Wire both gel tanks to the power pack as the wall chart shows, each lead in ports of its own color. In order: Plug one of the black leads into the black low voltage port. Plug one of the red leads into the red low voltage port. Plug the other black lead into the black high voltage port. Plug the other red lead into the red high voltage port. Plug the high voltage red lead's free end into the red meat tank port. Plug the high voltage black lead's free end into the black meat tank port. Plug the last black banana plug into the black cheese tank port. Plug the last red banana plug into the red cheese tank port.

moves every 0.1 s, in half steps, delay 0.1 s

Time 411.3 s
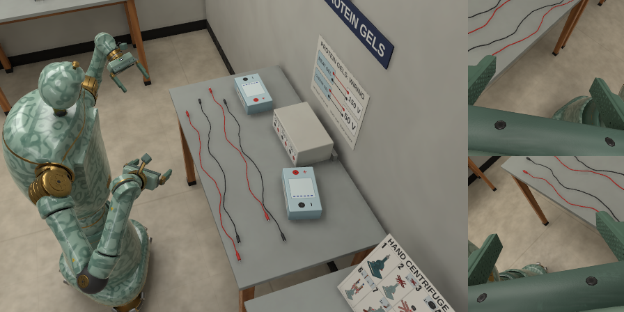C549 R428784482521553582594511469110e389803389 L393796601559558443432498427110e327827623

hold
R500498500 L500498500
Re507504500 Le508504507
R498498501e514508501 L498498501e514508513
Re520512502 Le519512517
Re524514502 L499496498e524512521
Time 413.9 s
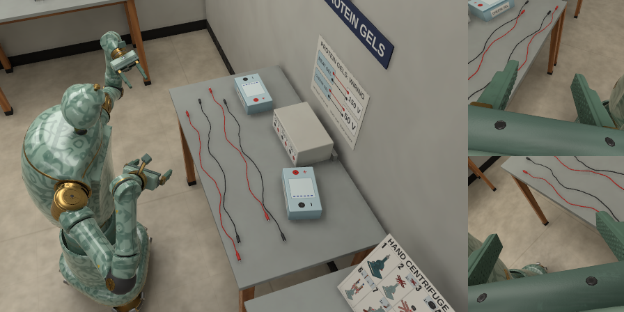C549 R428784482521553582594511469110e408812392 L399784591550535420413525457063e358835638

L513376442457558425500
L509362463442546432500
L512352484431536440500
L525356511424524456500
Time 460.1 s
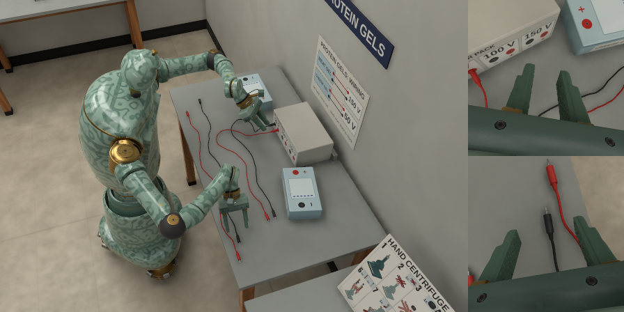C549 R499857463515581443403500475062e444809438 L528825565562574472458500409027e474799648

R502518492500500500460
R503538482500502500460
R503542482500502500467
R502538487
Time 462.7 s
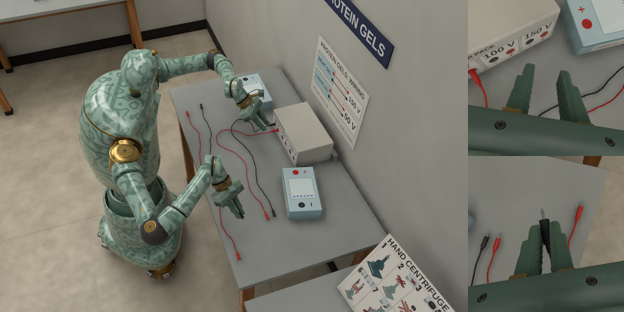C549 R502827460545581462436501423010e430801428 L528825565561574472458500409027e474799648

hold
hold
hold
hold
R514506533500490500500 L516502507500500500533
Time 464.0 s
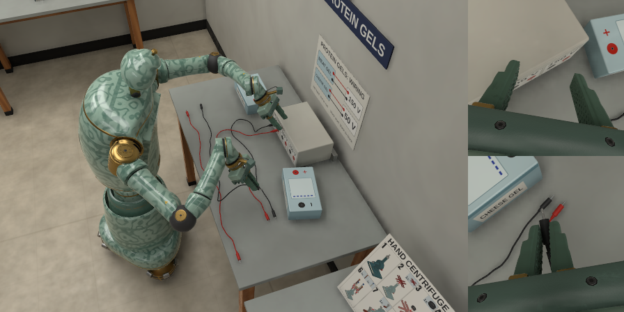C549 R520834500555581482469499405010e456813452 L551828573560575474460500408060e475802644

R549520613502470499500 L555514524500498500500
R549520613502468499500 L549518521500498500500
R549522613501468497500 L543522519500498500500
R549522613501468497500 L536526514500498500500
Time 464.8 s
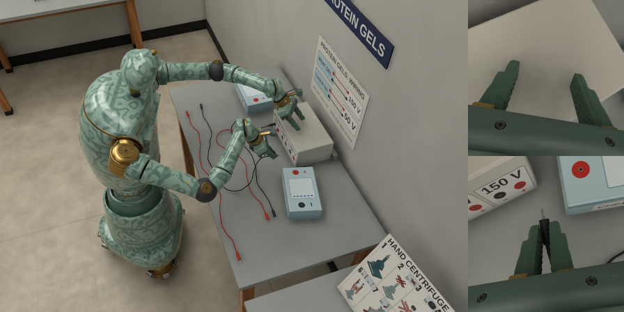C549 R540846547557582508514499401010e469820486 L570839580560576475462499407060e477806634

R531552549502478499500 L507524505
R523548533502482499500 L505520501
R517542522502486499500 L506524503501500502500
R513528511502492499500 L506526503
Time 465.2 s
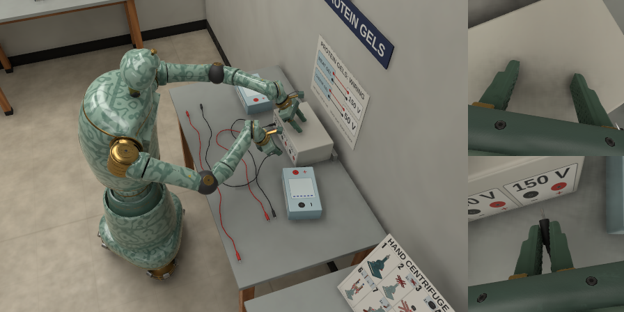C549 R545856558556581517529500404010e469822493 L571841581561576475463500407060e477807633

hold
hold
hold
hold
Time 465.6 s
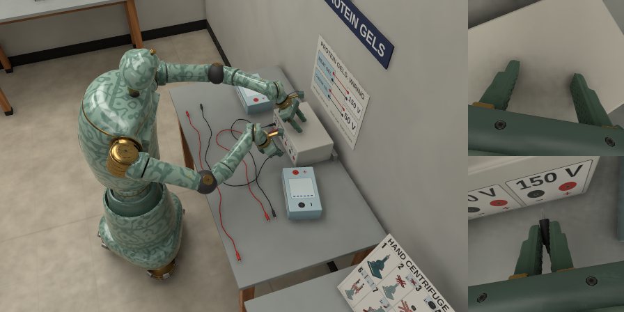C549 R546858559556581519531501405010e469823494 L571841581561576475463500407060e477807633

hold
R506504499
R509504499
R507504500
hold
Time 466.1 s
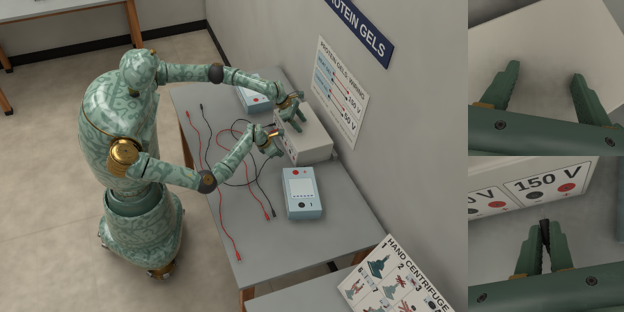C549 R547859558556581519531501405010e469823494 L571841581561576475463500407060e477807633

hold
R511508507
R517514513
R518512515
R517508509
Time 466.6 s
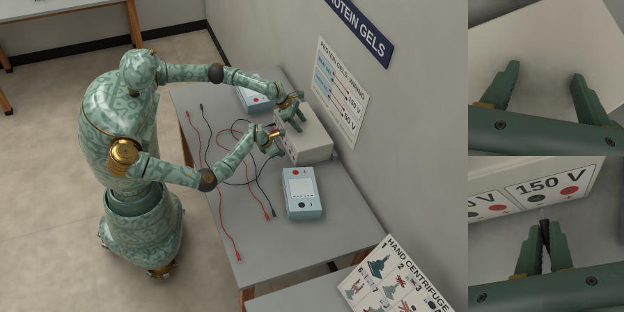C549 R549860560556581519531501405010e469822498 L571841581561576475463500407060e477807633

R512504505
hold
hold
hold
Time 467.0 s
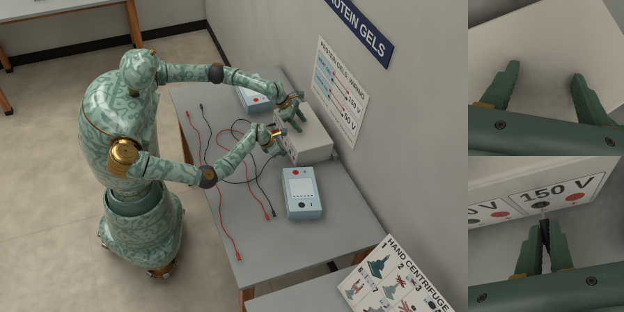C549 R550861561556581519531501405010e469822499 L571841581561576475463500407060e477807633

R505504501499500498500
R509504504
R512504505
R512502505
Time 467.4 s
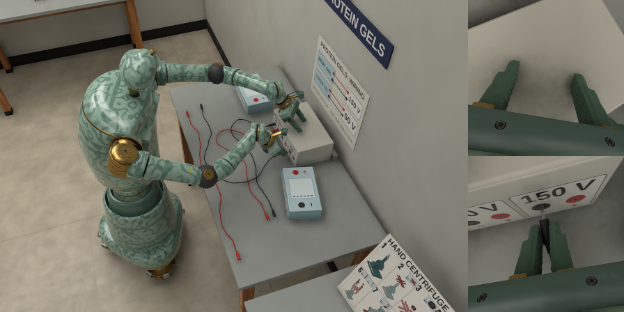C549 R551861562557580518531500405010e469822500 L571841581561576475463500407060e477807633

R514502504
R516502504
R519502505
R519502505
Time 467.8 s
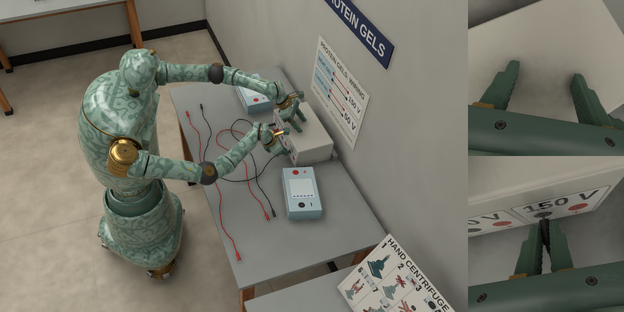C549 R553861563556581518531500405010e470820503 L571841581561576475463500407060e477807633

R521502504
R521502504
hold
R518502503
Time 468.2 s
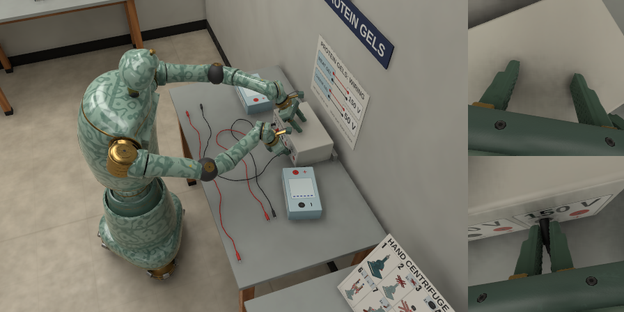C549 R554861563555581518531500405010e470819506 L571841581561575475463500407060e477807633

hold
hold
R511502503
R505504501
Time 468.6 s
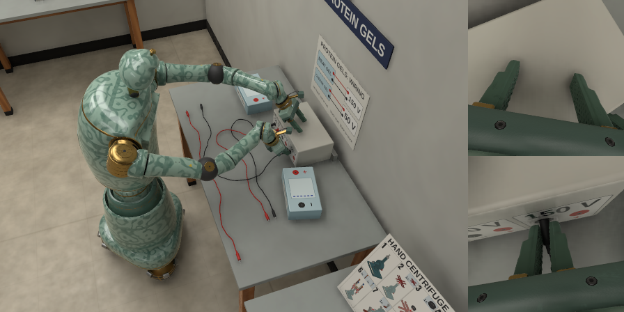C549 R555861563555581518531500405010e470819505 L571841581561575475463500407060e477807633

R503504501
R500504500
hold
hold
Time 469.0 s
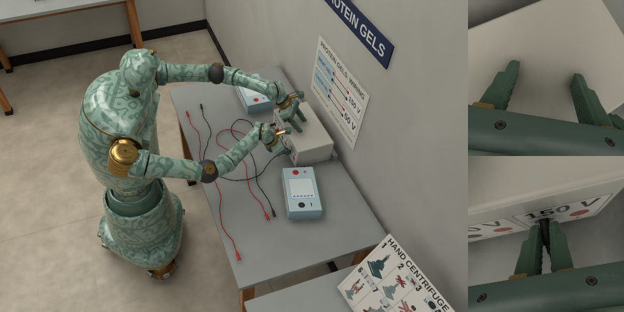C549 R555861563557580518531500405010e470820504 L571841581561576475463500407060e477807633

R501504502501500502517
hold
hold
hold
hold
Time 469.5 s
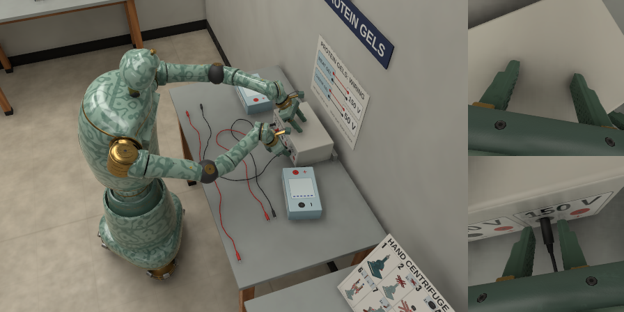C549 R554861563557580519531500405027e470820504 L571841581561576475463500407060e477807633

hold
R490476494 L505522504
R475448489 L505518504
R464424481500502500500 L505512504
R458418471498508501535 L504508502
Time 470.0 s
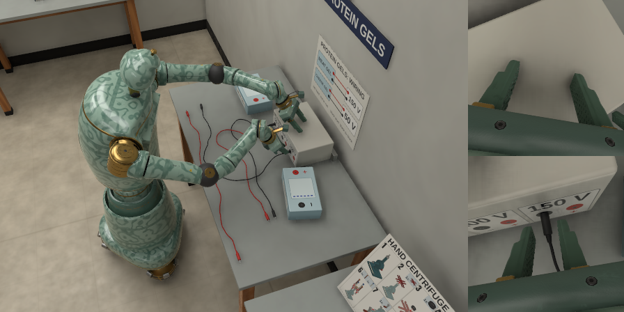C549 R548848560557580518530500405027e470819497 L571841581560576476463500407060e477806633

R455446434498522501500 L504502502
R453482398500536500500 L503496501
R452502380500542500500 L502490499
R451506378500544500500 L499484498
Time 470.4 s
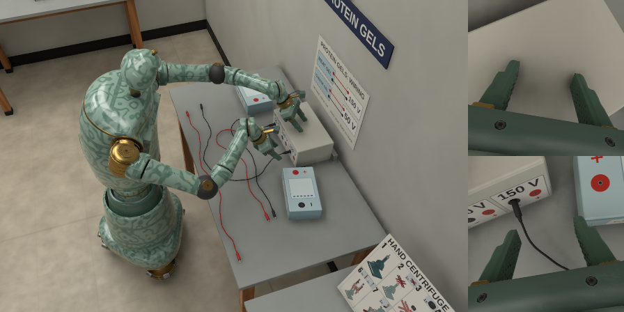C549 R540844541560580505508500400062e468820480 L572840581560577476463500407060e478806632

R448508378500546500500 L498482501
R450510377500546500500 L498482501
R450510377498546501500 L498482501
R448508378498546501500 L498482501
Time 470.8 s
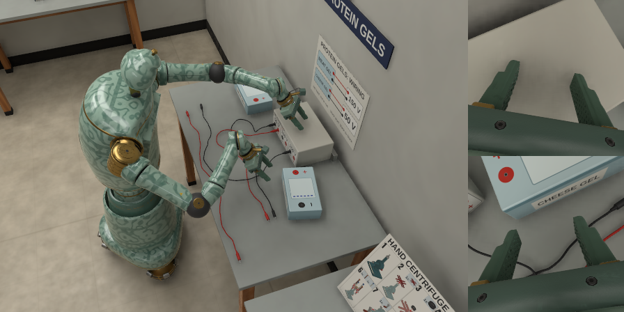C549 R529846515559579485475501403062e460822463 L572836581560576476463500407060e478804633

R445508377498546501500 L497482499
R445510377497546499500 L499482498
R446510379497546499500 L500482500
R446508379498546501500e450490441 L498482501
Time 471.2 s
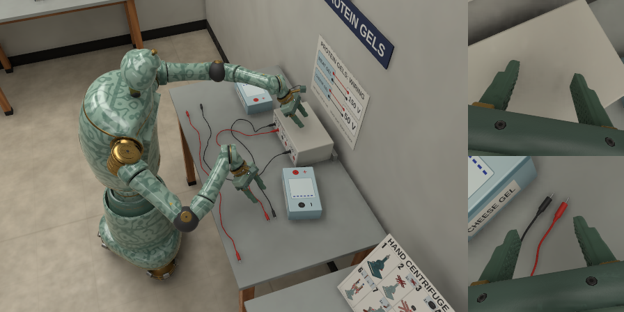C549 R518847488552578466444501417062e450820448 L572833581560577476463500407060e478802632

R445508377498546501500 L498482501
R445508380498546501500 L500484500
R447508387498544501500 L500484500
R451510394498540501500 L497484499
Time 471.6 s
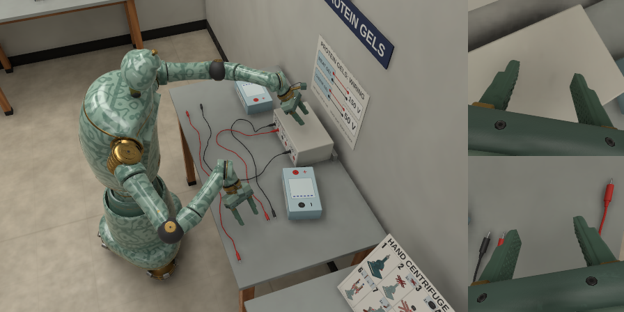C549 R507849463538578450420500440062e438816436 L572829581560577476463500407060e478800632

R457516409497536499500 L497484499
R464526426499534498500 L500484500
R474534446500528500500 L500486500
R481534463498520501500 L498488501
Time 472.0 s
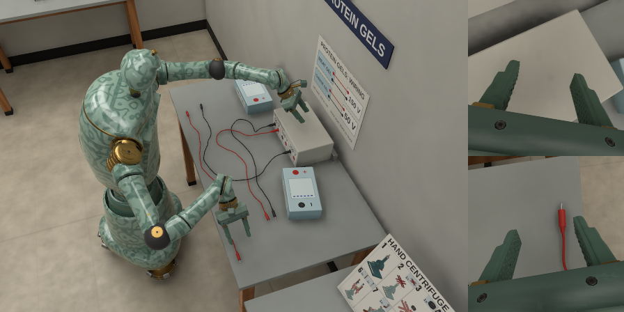C549 R500855446525578442408501461062e430815431 L572826581560577476463500407060e478799632

R489522481498510501500 L498492501
hold
hold
R499498503500500500500
hold
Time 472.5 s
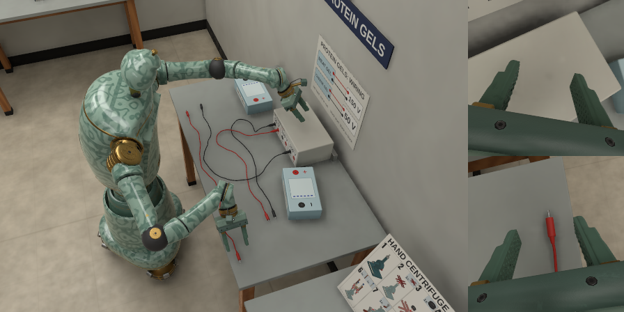C549 R499858443522577441406500466062e430815431 L572825581560577476463500407060e478798632

hold
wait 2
R497498499
R496496500
hold
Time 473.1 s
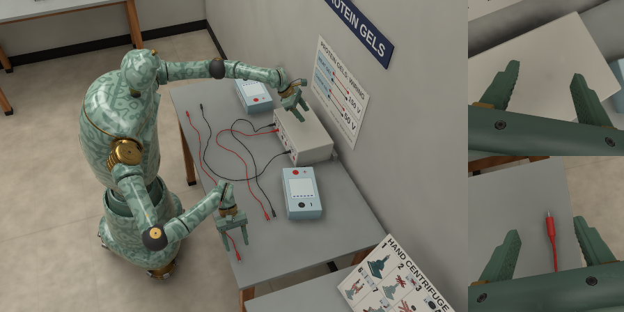C549 R498857444522577441406500466062e429815431 L572825581560577476463500407060e479798632

hold
R499502498500500500465
R499520491500504500500
R503536485500506500500
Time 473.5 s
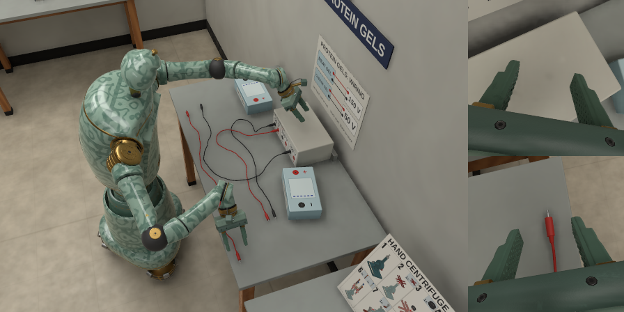C549 R498859443521577440406500467028e429816431 L572825581560577476463500407060e479798632

R504544484500506500500
R502540487
R500532493
R500524496
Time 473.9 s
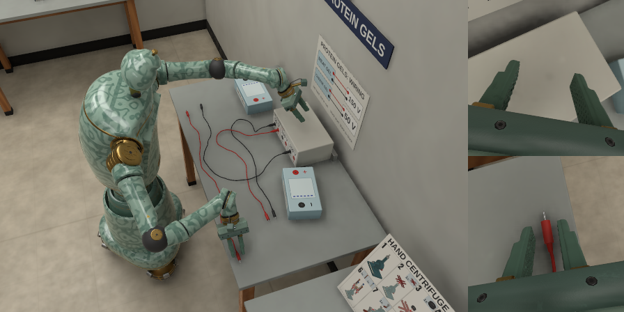C549 R499868440519577440405500469027e429819432 L572825581560577476463500407060e478798632

R499514498
hold
R500502500
hold
R500502500500500500473
hold
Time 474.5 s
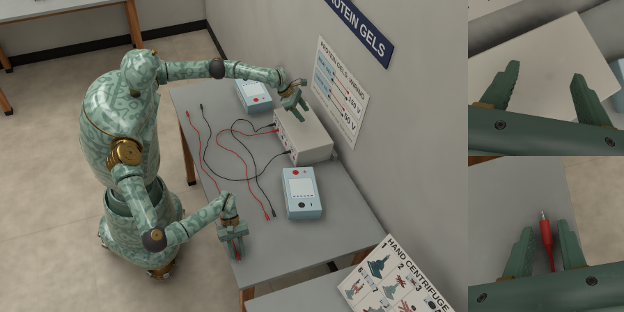C549 R499869440519577439405500469026e429820432 L572825581560577476463500407060e478798632

hold
hold
R499498498
R500476500
R500446500502498499500
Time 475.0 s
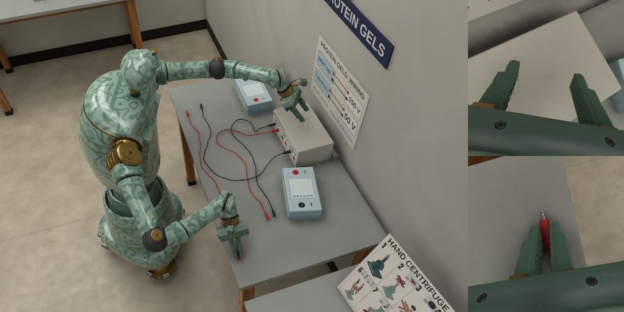C549 R499867440519577440405500469010e429819431 L572825581560577476463500407060e479798632

R501420502500488500500
R501404502500474500500
R504402502500460500500
R505404504500450500500
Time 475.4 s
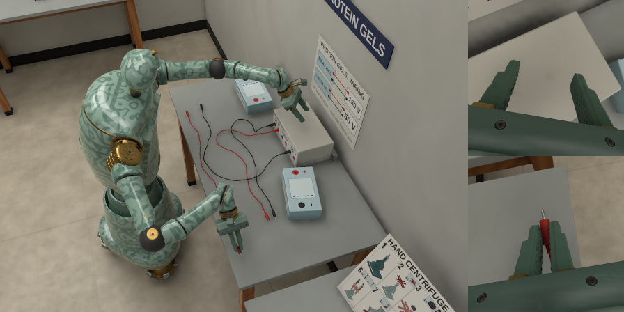C549 R500851440528578443410500456010e425811427 L572825581560577476463500407060e479798632

R506412506500448500500
R505422504500452500500
R505428504500458500500
R503440505500464500500
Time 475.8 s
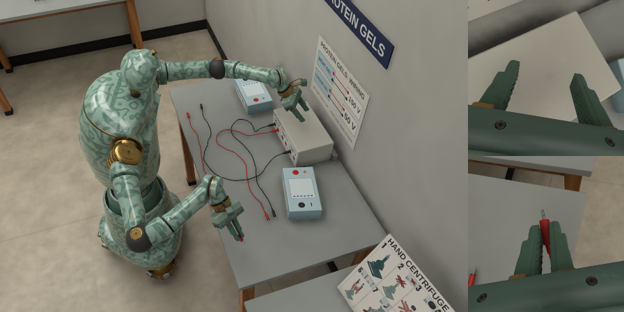C549 R501832441546577457432500427010e416803423 L572825581560577476463500407060e478798632

R502464503500478500500
hold
hold
hold
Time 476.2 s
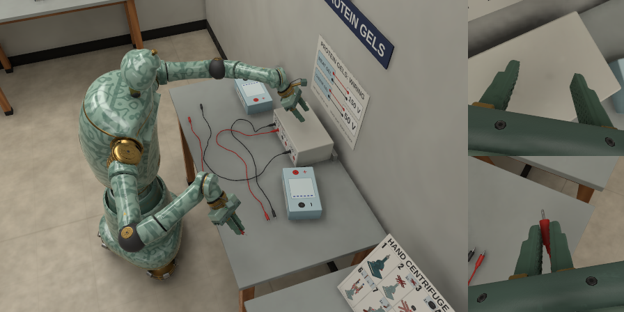C549 R502826442552578464443500418010e414802423 L572825581560577476463500407060e478798632

hold
hold
hold
R515506535500492500500 L502504492
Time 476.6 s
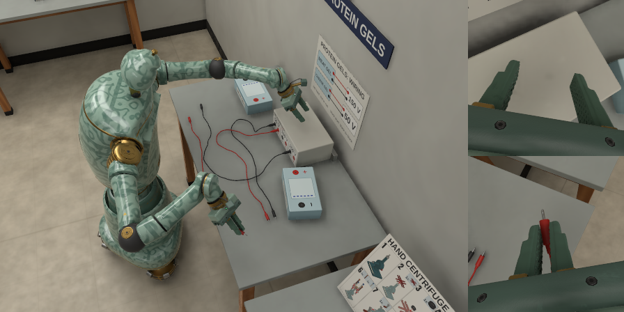C549 R502826442552578464442500418010e414802423 L572825581560577476463500407060e478798632

R533512573500482500500 L504510484
R545518599499476498500 L505516481
R550520612499474498500 L504518484
R552518618500472500500 L504518484
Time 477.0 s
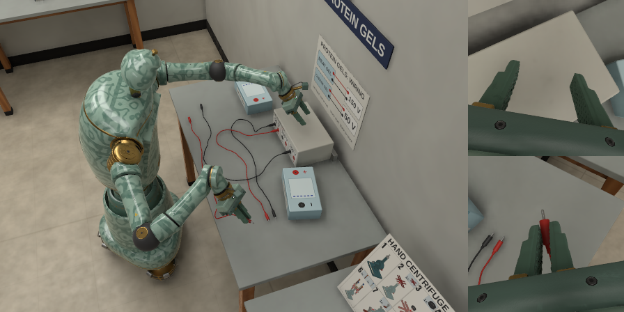C549 R511830461557577472456500410010e429809429 L573828578560577476463500407060e479799628

R552518622500472500500 L504522484
R552520622502472499500 L504522486
R551520621502472499500 L503520489
R551520621501472497500 L502520492
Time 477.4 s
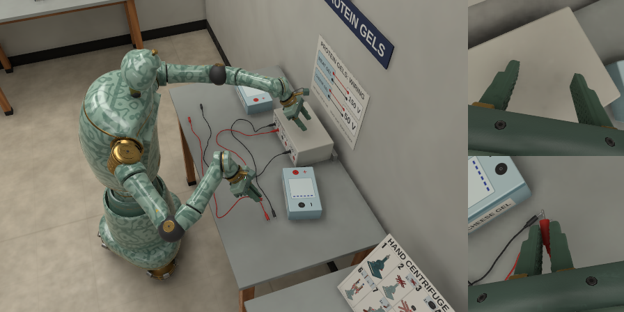C549 R522835488561578485476500403010e446816442 L574833574560577476463500407060e479801624

R553520620501472497500 L499520491
R553520620500470500500 L500520496
R551518621502470499500 L501518497
R551520621501472497500 L501516497
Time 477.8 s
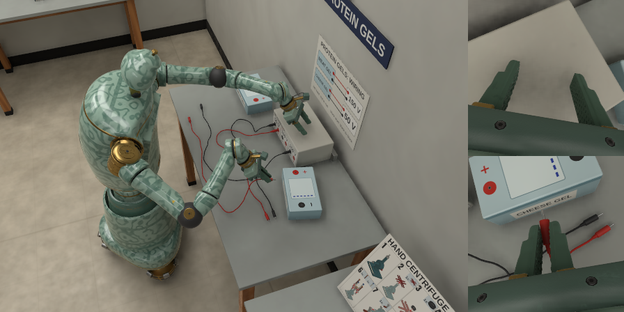C549 R533839515563578498498500400010e459820459 L575837573560576476463500407060e479803622

R551520616501472497500 L500514496
R548528608502472499500 L498512497
R546540596502474499500 L498512497
R538548575501476497500 L499512498
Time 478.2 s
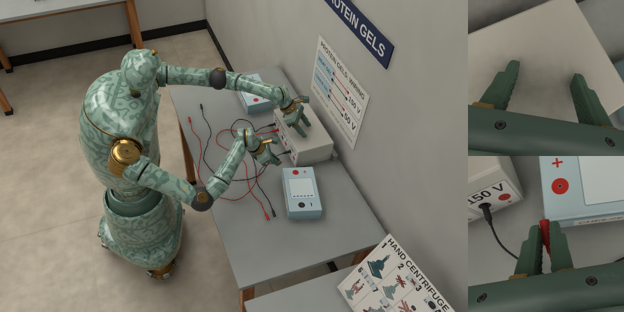C549 R544846539562578511518500402010e466822477 L575841572560576476463500407060e479804621

R532554556501478497500 L501510497
R525552536502482499500 L501512497
R522546522502488499500 L501516497
R514528508502494499500
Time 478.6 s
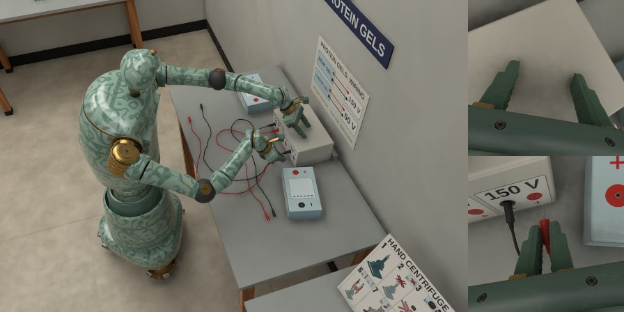C549 R549857549560577520531500405010e467825485 L575841572561576476463500407060e479805621

R504512500
hold
hold
hold
hold
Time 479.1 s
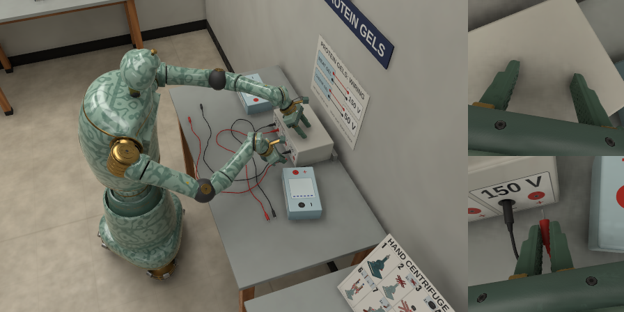C549 R550858549560577520532500405010e467826485 L575841572561576476463500407060e479805621

R503500498
R505500497
hold
hold
hold
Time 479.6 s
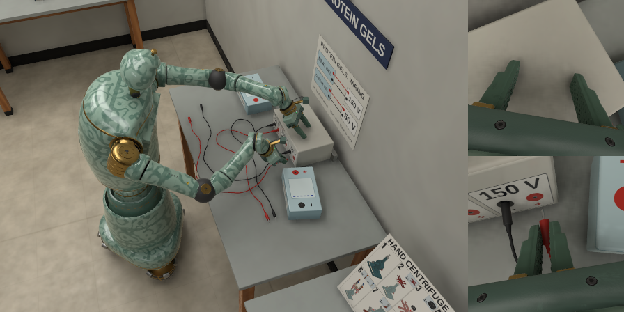C549 R550858549560577520532500405010e467826485 L575841572561576476463500407060e479805621

R508508507 L501520497
R515514514 L501522497
R517514513
R517508509
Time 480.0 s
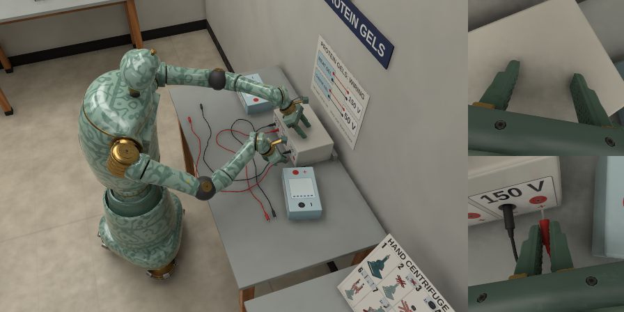C549 R552860551560577520532500405010e468825489 L575841572561575476463500407060e479805621

R511504503
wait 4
R503502501
hold
R503502501
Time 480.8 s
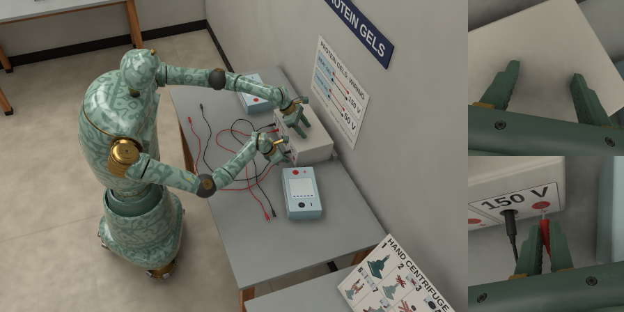C549 R553861552560577520532500405010e468825491 L575841572561575476463500407060e479805621

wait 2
R504502500
R507502500
R510502501
R513502502
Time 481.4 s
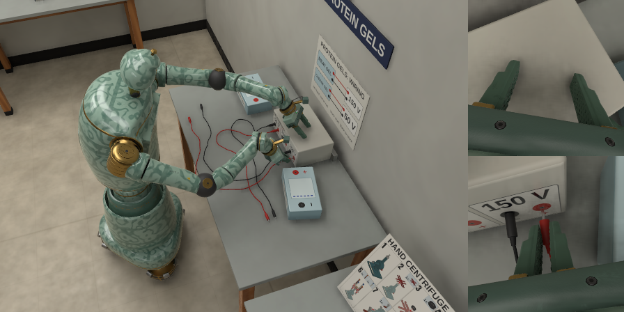C549 R554861552560577520532500405010e468825492 L575841572561575476463500407060e479805621

R514500504
R515500503
R518500503
R521500504
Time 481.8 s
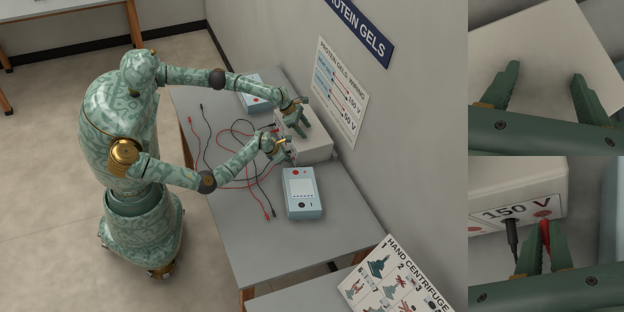C549 R557861553559578520532500405010e469823494 L575841572561575476463500407060e479805621

R521500504
R524500505
hold
R515502503 L500522496502500503500
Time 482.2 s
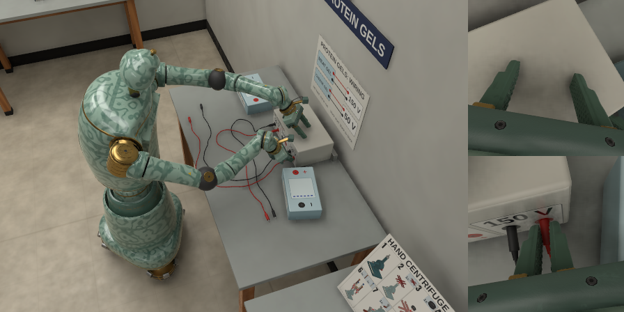C549 R558861553559578520532500405010e470822497 L575841572561575476463500407060e479805621

hold
hold
R510502501
R504502500
R502502499
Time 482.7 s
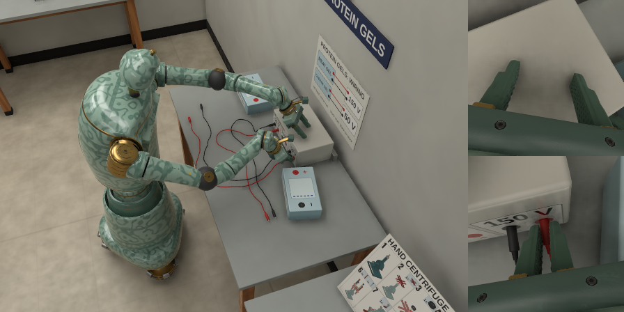C549 R558861553559578520532500405010e469822496 L575841572561575476464500407060e479805621

R500502500
hold
R500502500 L502522499
hold
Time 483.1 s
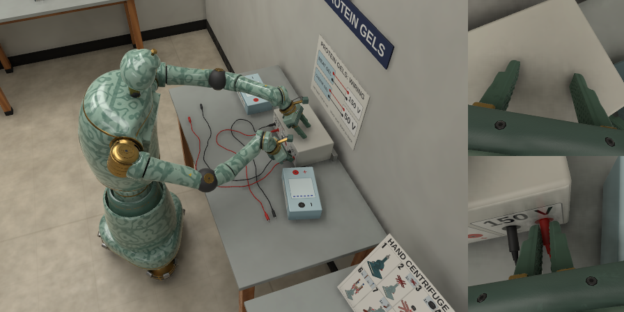C549 R558861553561577520532500405010e469823495 L575841572561575476464500407060e479805621

hold
R500502500500500500517
hold
R501502497
hold
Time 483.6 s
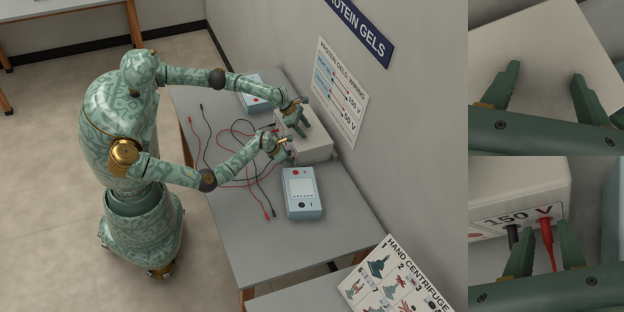C549 R558861553561577520532500405027e469823495 L575841572561575476464500407060e479805621

R495490499 L501508497
R483468494 L501482497
R473440490 L493448504501500502500e503468512
R471414489 L476416518500496500500e501460541
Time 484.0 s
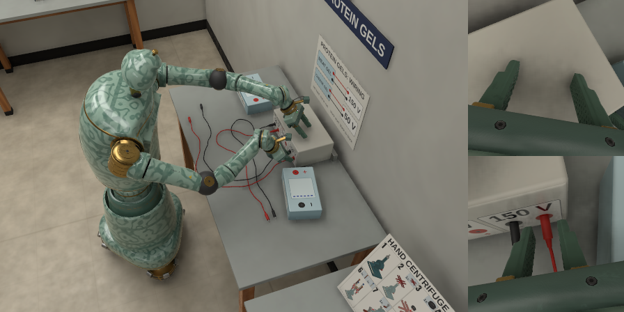C549 R555854552561577520532500405027e469822490 L575836572560576476464500407060e479802622

R473400493 L453416539500494500500e494470575
R479402496 L433442557500490500500e484490604
R486406496 L417464573500488500500e473496622
R489416497 L410476577499488498500
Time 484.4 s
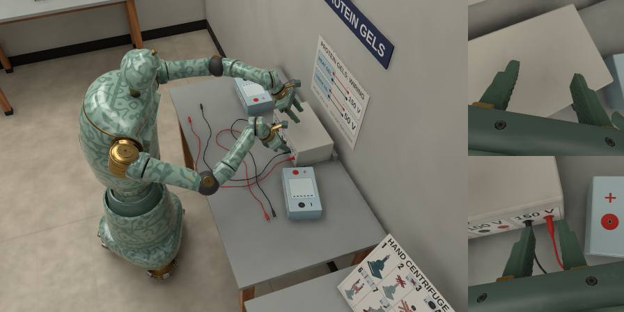C549 R550833550561577520532500405027e471813487 L561823583562576481470500405060e476798643

R492436498 L407482579499488498500
R495472499 L405486580500488500500
L407488579501488502500
R500500500 L407486579501486502500
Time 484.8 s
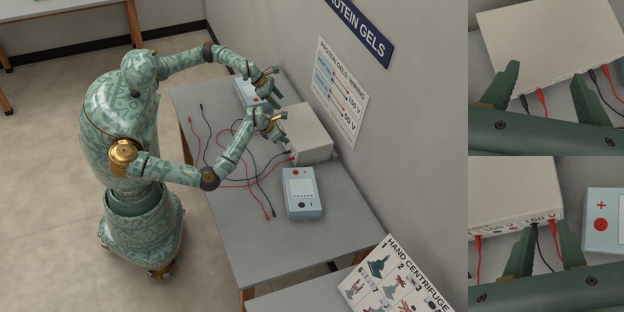C549 R549825550561577520532500405027e472809487 L538819603565575487480500402060e464797665

L404486578500486500500
L406486577500488500500
L409488575500488500500
L416488571501488502500
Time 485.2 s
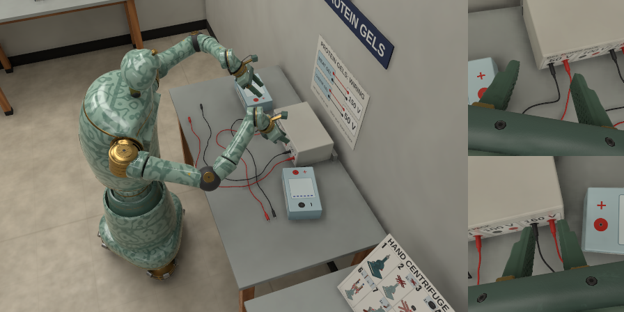C549 R549825550561577520532500405027e472809487 L521817617567574492489500401060e448795682

L426488563501490502500
L432490555500492500500
L451494540500494500500
L478496517
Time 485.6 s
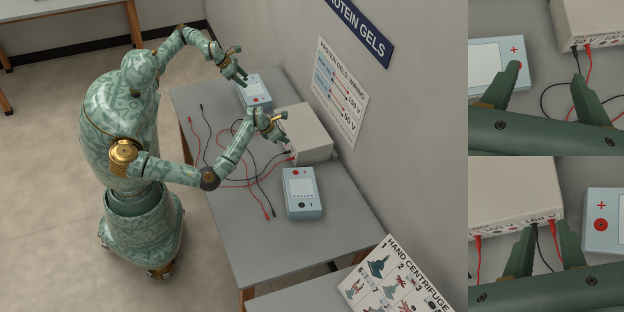C549 R549825550561577520532500405027e472809487 L507815629568574496495500400060e433793691

hold
hold
hold
L498500501
hold
